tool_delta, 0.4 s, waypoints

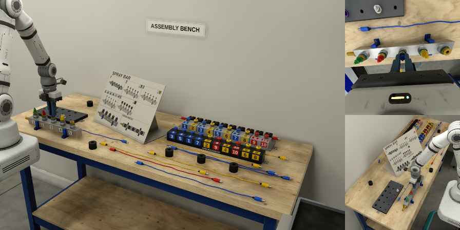R -600 640 1585, 0 100 -1, 88 0 -48, 12. Base. Camera 741, 1 38 93, 100 -1 0

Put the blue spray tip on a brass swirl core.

R500500502500500500511 B500500500
